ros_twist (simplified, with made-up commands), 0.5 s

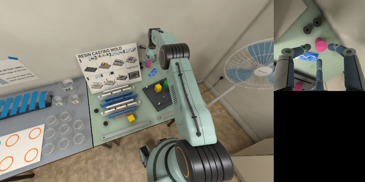R 693 -159 884, 14 -2 -99, 33 -94 7, 54, tips 0 -35 147, 30 17 147, -30 18 147. Base. Camera 39 187 1515, 51 -18 -84, -33 -94 0

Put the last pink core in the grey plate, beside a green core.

twist: {linear: {x: 0.008, y: 0.001, z: -0.009}, angular: {x: 0.00, y: 0.00, z: -0.03}}
gripper: {position: 0.054}
thumb: {thumb_x: 0.000, thumb_y: 0.000, thumb_z: 0.000}
index: {index_x: 0.000, index_y: 0.000, index_z: 0.000}
middle: {middle_x: 0.000, middle_y: 0.000, middle_z: 0.000}
cmd_vel: {linear: {x: 0.000, y: 0.000}, angular: {z: 0.000}}
